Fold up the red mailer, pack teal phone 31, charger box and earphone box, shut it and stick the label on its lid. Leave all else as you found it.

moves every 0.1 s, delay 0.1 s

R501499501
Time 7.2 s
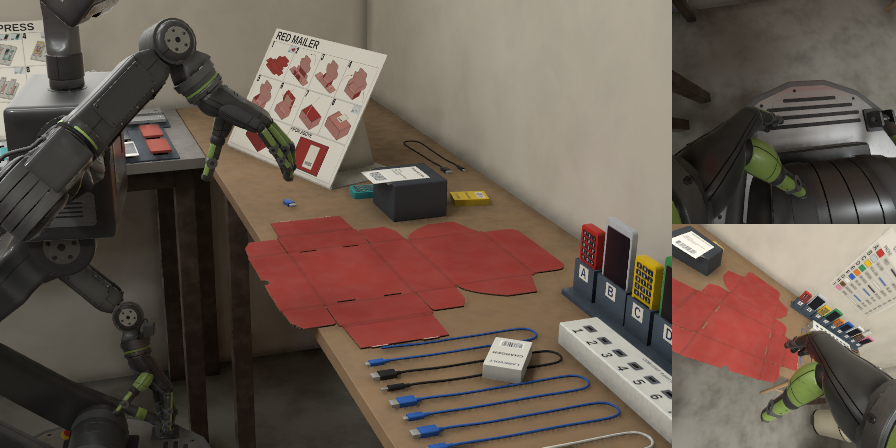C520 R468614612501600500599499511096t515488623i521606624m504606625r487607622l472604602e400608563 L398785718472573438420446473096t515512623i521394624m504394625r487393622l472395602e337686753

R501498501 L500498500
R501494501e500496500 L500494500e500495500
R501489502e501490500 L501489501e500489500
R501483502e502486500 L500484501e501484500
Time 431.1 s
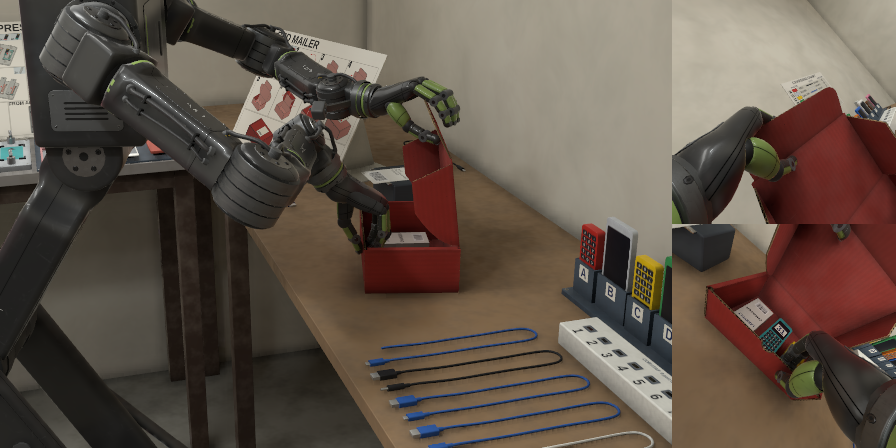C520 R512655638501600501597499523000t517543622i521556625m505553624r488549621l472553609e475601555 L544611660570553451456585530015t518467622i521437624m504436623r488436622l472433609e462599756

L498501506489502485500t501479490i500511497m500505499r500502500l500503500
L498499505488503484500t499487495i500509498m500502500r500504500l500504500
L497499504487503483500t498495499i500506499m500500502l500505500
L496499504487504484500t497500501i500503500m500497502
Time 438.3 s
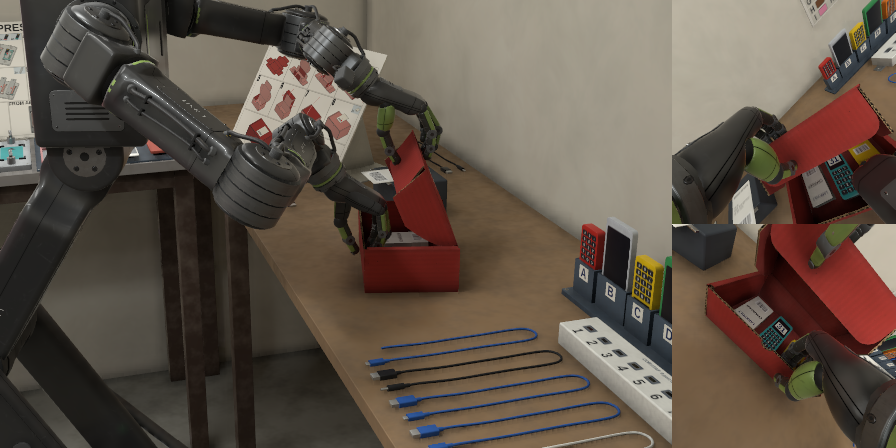C520 R511655638500600500597500523006t517539622i521561625m505558625r488554621l472557609e475601555 L532622659518598501402518497036t515478624i521428625m504428625r488428622l472426610e484585734

R497467480t499491501i500508500r500510500l501509500 L496503500500500498500m500501500r500501500
R495481461t499495501i500501500r499504500e483480464 L495503500t501499500
R493489451e473479456 L495503499500501498500r500504500l501503500
R493489450r499501500e468479457 L495504499500501498500t500493499i500504499r500505500l501505500
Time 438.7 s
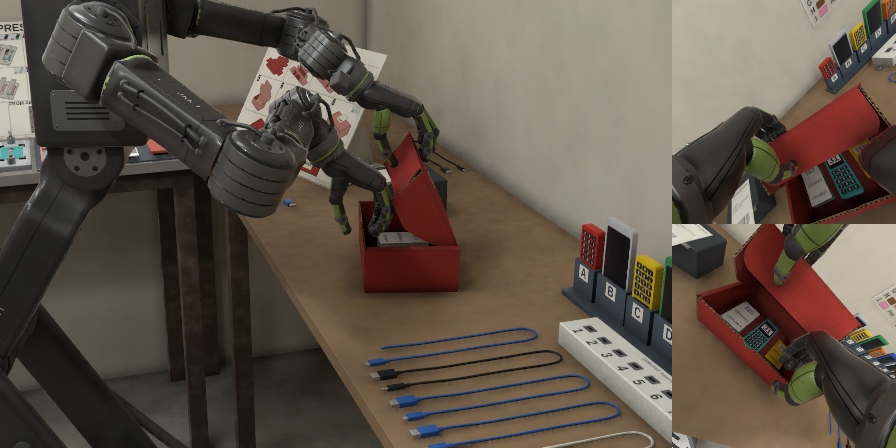C520 R510643629500600500597500523028t515527624i521571625m504568626r488568621l472571609e473594547 L531623659520598501402520497036t515479624i521427625m504427625r488427621l472426610e484586734

R493489451t500499500r500501500e463479458 L489510499499500495500
R493489452e460477461 L483518500499500492500m500502500r500501500
R493489452 L480522500500500492500
R494490455 L482524500500500492500
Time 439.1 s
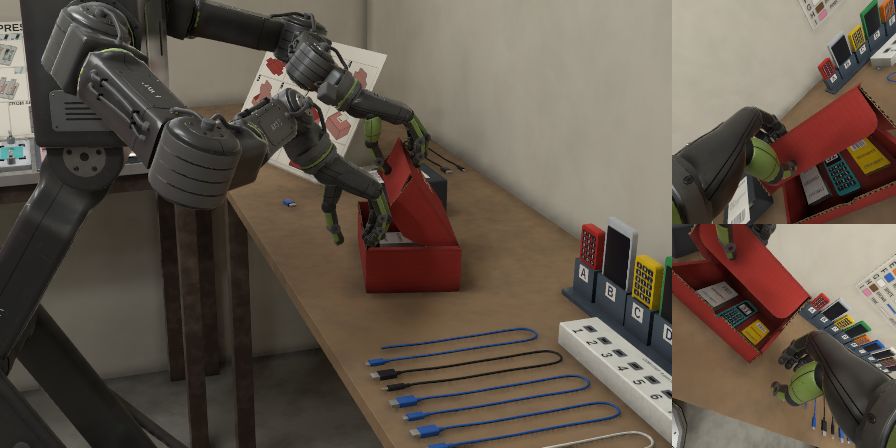C520 R507639608500600500597500524029t515525624i521569625m504569626r487569621l472571609e457585529 L527627659527596501404527497035t515478624i521429625m504428625r488430621l473431610e483589735

R496493472 L485526500500500491500e493517500
R498497491 L487525500499501490500i500502500e493516499
R500500501500500500500 L492517500499501494500t501493499
R501500502
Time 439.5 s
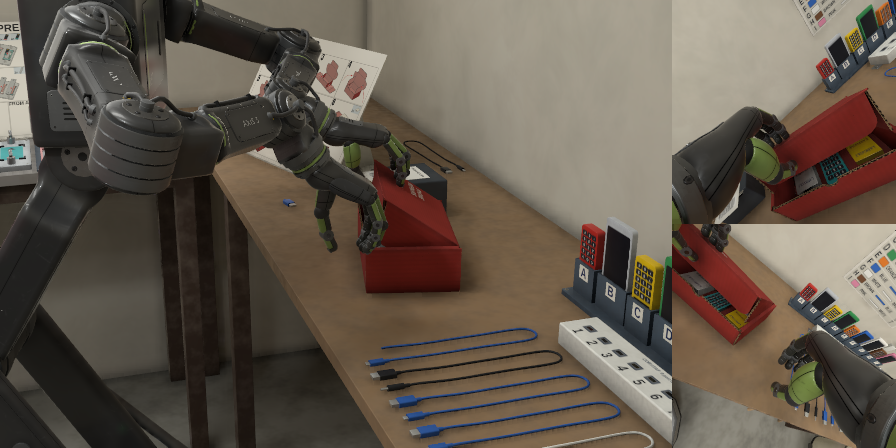C520 R505636595500600500597500524029t515525624i521569625m504569626r487569621l472571609e446578521 L522635659538593502407538497035t515478624i521429625m504428625r488430621l473431610e480596734

Lm500502499
L499500500500500500500
Lt500494499i500501500
Lt500495499
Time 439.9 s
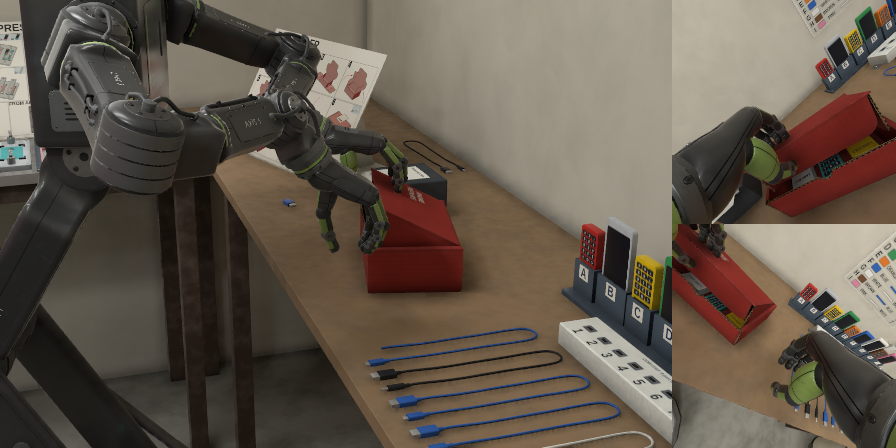C520 R506636595500600500597500524029t515525624i521569625m504569626r487569621l472571609e446579521 L521638659541591501409541498035t515478624i521429625m504427625r488430621l473431610e479597734

L499501501499500499500
L498507500499500494500
L496511499500500491500t501495499i500501500
L496507500500500498500t500498500m500501500
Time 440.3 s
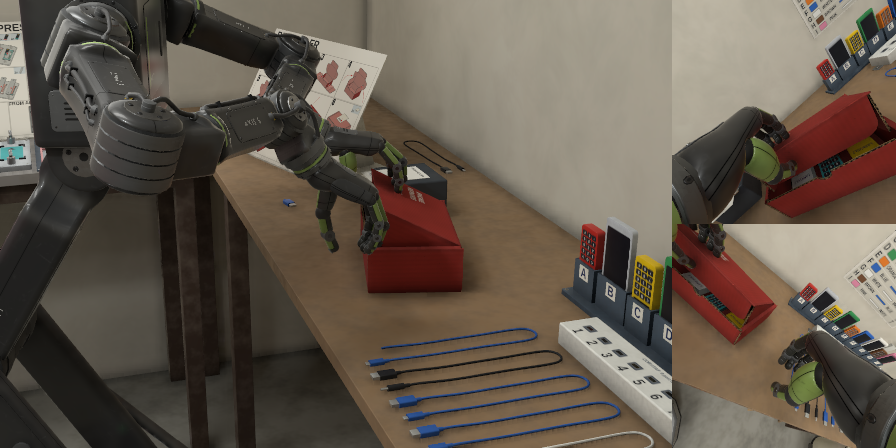C520 R506636595500600500597500523029t515525624i521569625m504569626r487569621l472571609e446579521 L521639659544590501410545497036t514479624i521429625m504427625r488430621l473431610e479599734

L497501502499500507500t500501500i500499500m500499500r500499500l500499500
L498498502499500509500t500503500i500497500m500497500r500496500l500496500
L497499502500500507500t500499500i500499500m500499500r500499500l500498500
L497499502500500506500t500499500i500498500m500499500r500497500l500497500
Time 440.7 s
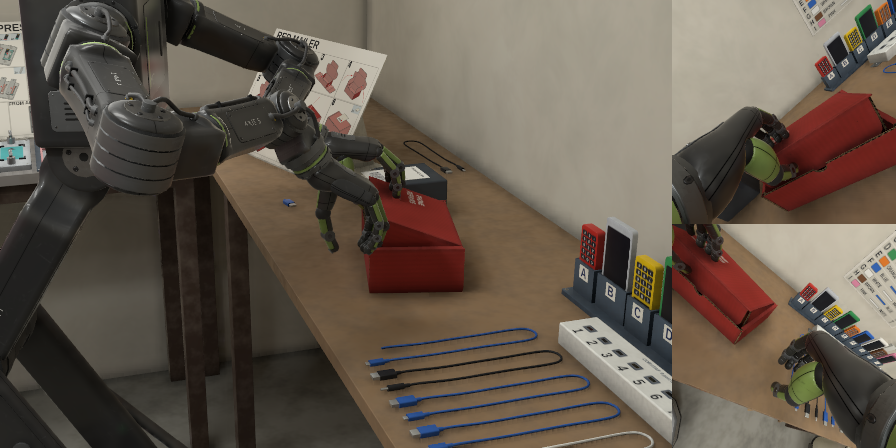C520 R506636595500600500597500523029t515525624i521569625m504569626r487569621l472571609e446579521 L519641659541591501409541497042t514483625i521426625m504425625r488428621l473429610e478600734

L497499501499500506500t500505500i500494500m500494500r500491500l500490500
L496500501499500504500t500507500i500492500m500493500
L496500501500500503500t500505500i500493500m500494500l500491499
L496500501500500502500t500504500i500492500m500496500r500495500l500494499
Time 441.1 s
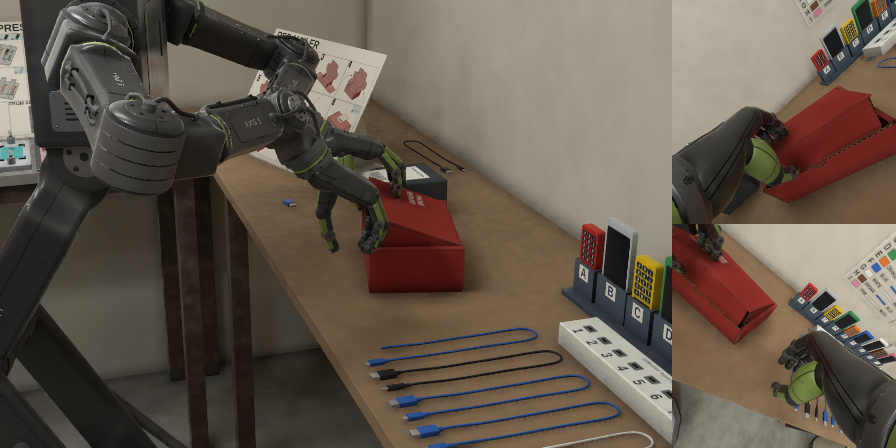C520 R506636595500600500597500523029t515525624i521569625m504569626r487569621l472571609e446579521 L518641659534594501406534497052t514487625i521420625m504419625r487420622l473420610e478599734

L497500500500500502500i500493500
Li500498500l500497500
L498500501i500503500m500501500
Lm500502500
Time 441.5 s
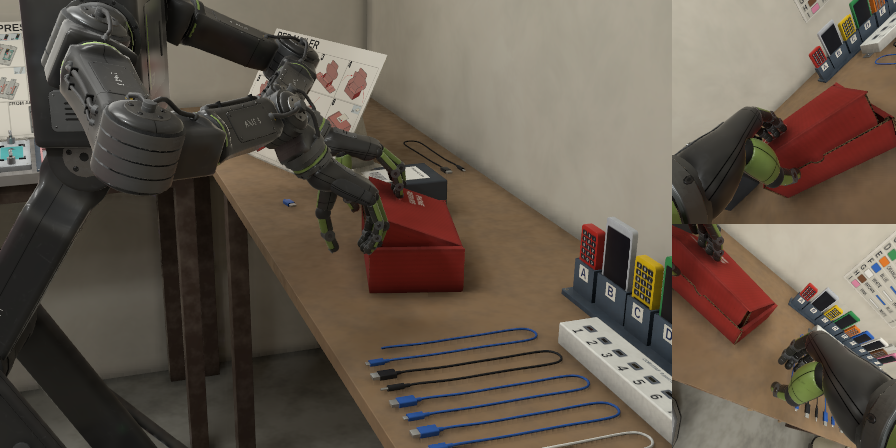C520 R506636595500600500597500524029t515525624i521569625m504569626r487569621l472571609e446579521 L517641659531595501405531497062t514490625i521412625m504414625r487416622l473414609e478599734

hold
L499501501m500503500
L497505501t501500500i500502500e500500500
L495511501m500503500e499502500
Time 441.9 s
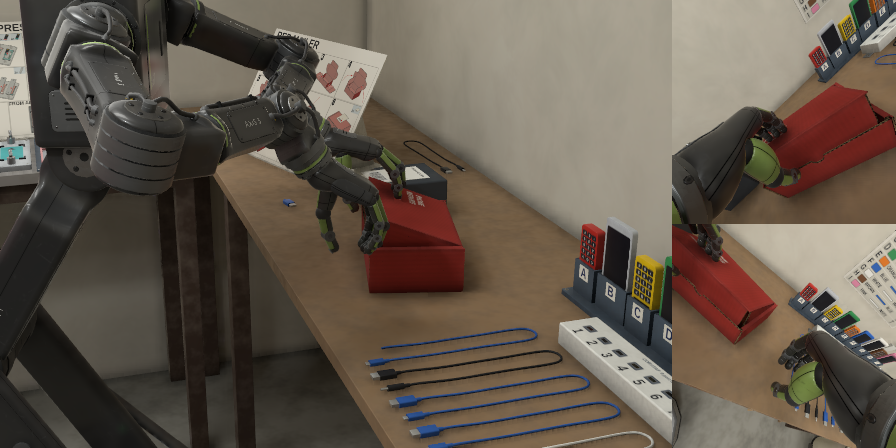C520 R506636595500600500597500523029t515525624i521569625m504569626r487569621l472571609e446579521 L517641659531595501405531497061t514490625i521415625m504414625r487416622l473413609e478599734

L495513501m500504500
L495514501
L497513500
L497513500m500504500
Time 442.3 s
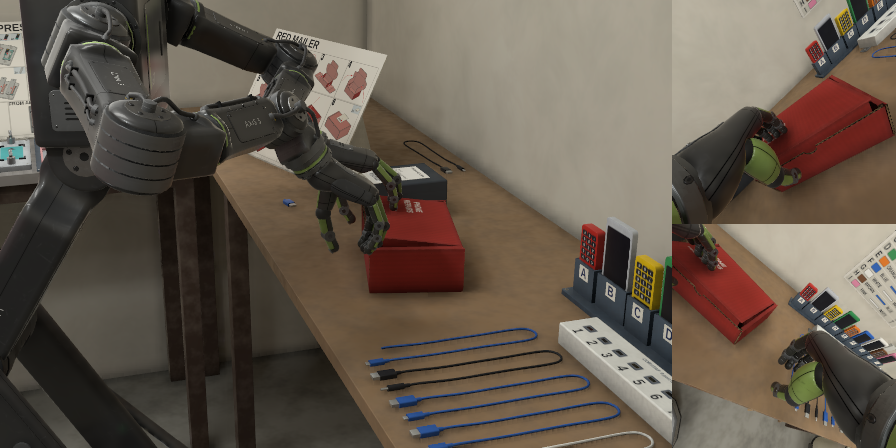C520 R506636595500600500597500523029t515525624i521569625m504569626r487569621l472571609e446579521 L515647659531595501405531497060t515490625i521416625m504415625r487416622l473413609e478601734

L498507501
hold
L499500501
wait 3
L499481501t500496500i500505500m500506500r500505500l500505500
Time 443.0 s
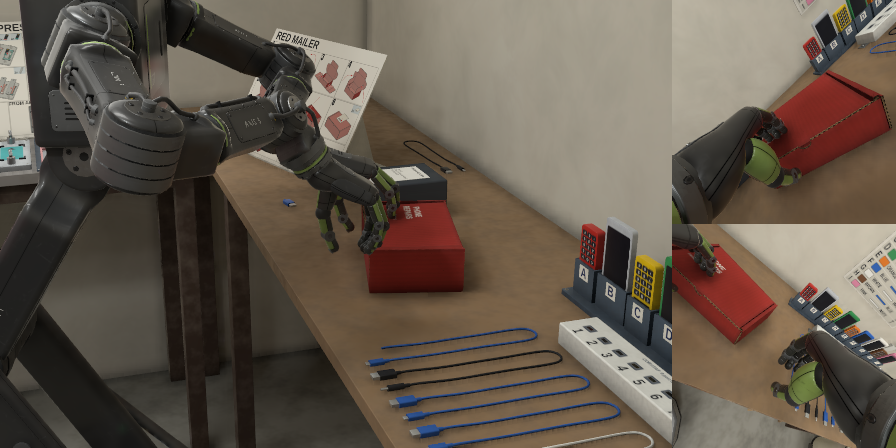C520 R506636595500600500597500523029t515525624i521569625m504569626r487569621l472571609e446579521 L515650659531595501405531497059t515490625i521416625m504416625r487416622l473413609e476603734

L499466503500500499500t500490500i500511500m500511500r500511500l500511500e507485503
L495475514501498494500t500489500i500512500m500511500r500512500l500512500e502489510
L490495527502496489500t500490500i500505500m500505500r500505500l500505500e492500516
L487505535502494485500t500497500i500504500m500504500r500504500l500504500e485507520
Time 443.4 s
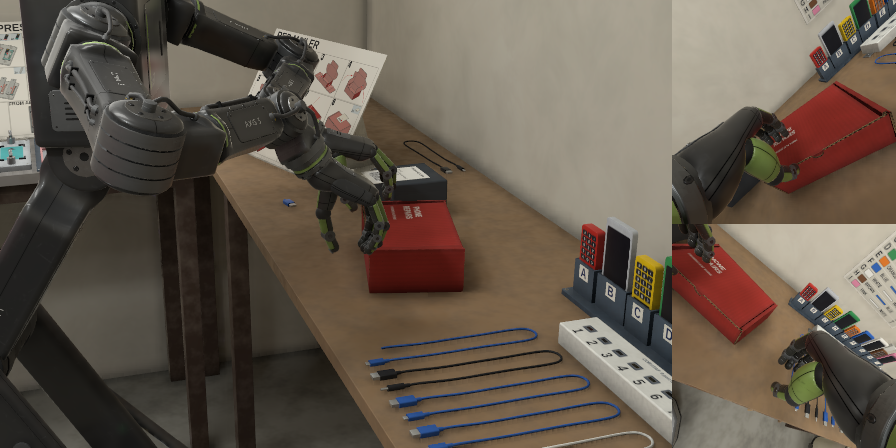C520 R506636595500600500597500524029t515525624i521569625m504569626r487569621l472571609e446579521 L515641661534594502406534496041t515482625i521426625m504426625r487425622l473423609e478599736

L486506538502494483500t500497500e482509520
L487507538503494482500t500492498i500505499m500504499e482509519
L488507538503494482500t500499500i499500500m500501500r500501500
L490507539503494482500t499500500i500500501e475512521
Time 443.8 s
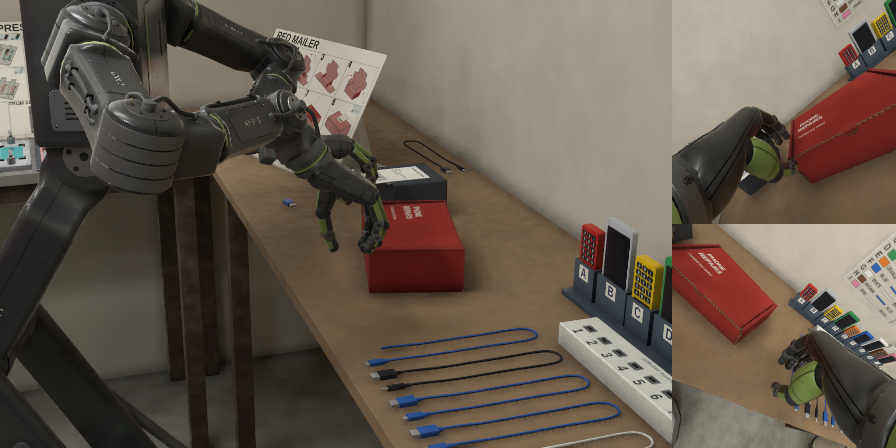C520 R506636595500600500597500524029t515525624i521569625m504569626r487569621l472571609e446579521 L510643675552585508416553491033t515478625i521429625m504430625r487429622l473427609e471602744

L490508540503494483500t500503501i500499501e467516523
L490508541503494483500t500501500m500499500e460517524
L490507543503494482500e457516523
L491507543503494482500e457513520
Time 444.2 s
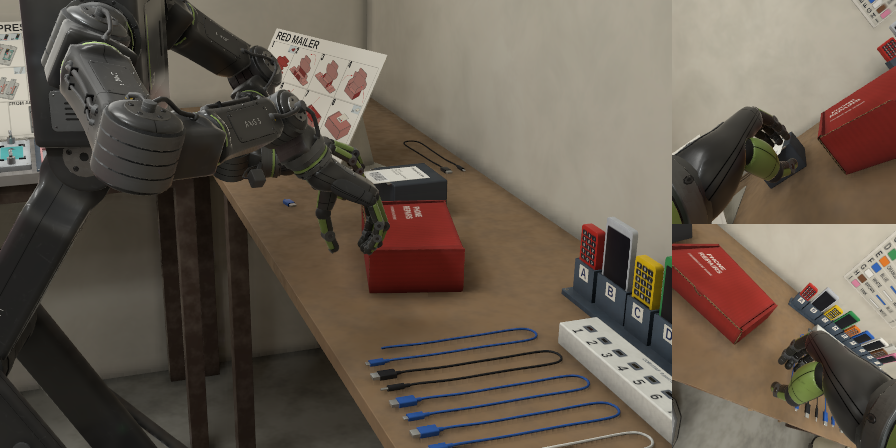C520 R506636595500600500597500524029t515525624i521569625m504569626r487569621l472571609e446578521 L507646694573566518435575487031t515476625i521430626m504431625r487429622l473427609e457608754

L492507540503494483500e462511515
L495504525502496489500e477506508
L498501509
hold
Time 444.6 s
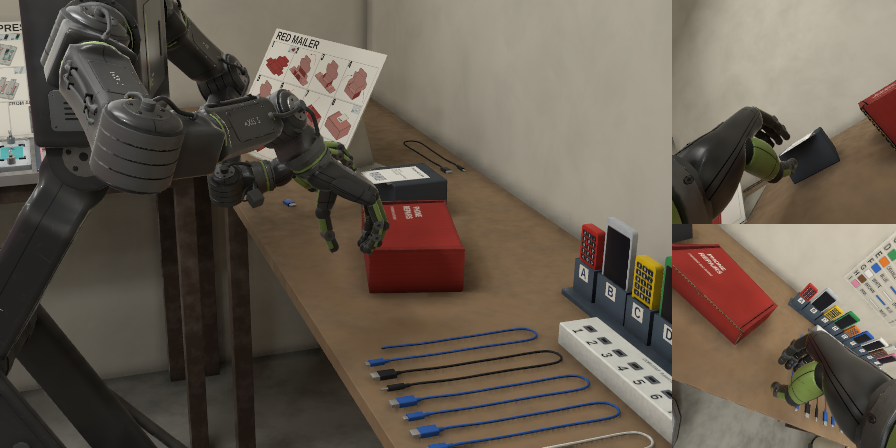C520 R506636595500600500597500523029t515525624i521569625m504569626r487569621l472571609e446579521 L504648710584547526455588486031t515476624i521430626m504430625r487429622l473427609e442613760

hold
L508500502t500499500i500501500m500501500r500501500l500501500e498501501
L517501505i500502500e496501501
L520501507i500501500r500501500l500501500
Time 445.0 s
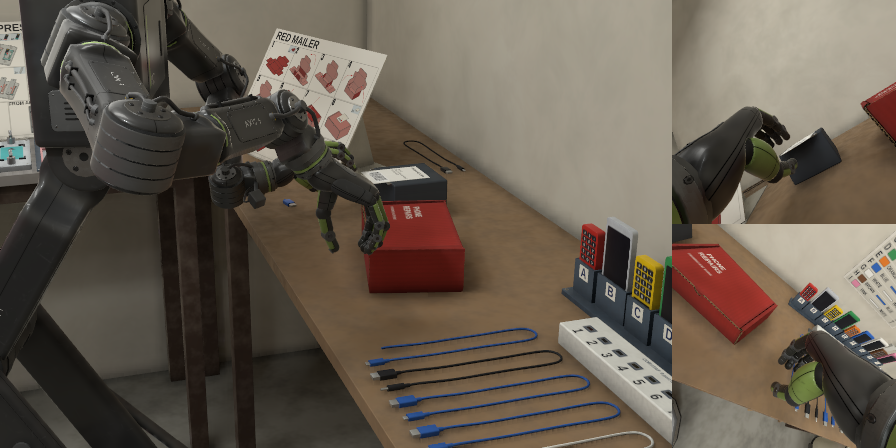C520 R506636595500600500597500523029t515525624i521569625m504569626r487569621l472571609e446579521 L505648710584547527455588486031t515476624i521430626m504430625r487430622l473427609e441613760

L519500507i500501500r500502500l500503500
L516500505t500496499i500503499m500501499r500502500
L512500504t500496500i500504500m500504500r500504500l500504500
L509499503t500497500i500502500m500501500
